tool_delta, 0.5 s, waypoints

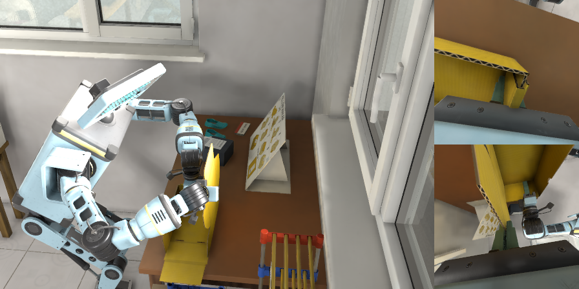R -42 1021 1250, 15 56 81, -99 8 14, 3. L -108 1233 1455, 1 100 0, 9 0 100, 11. Base. Camera 1253, 0 55 83, 100 1 0

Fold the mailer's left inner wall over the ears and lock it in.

R504496501500500500497 L498497525498501499498 B500500500
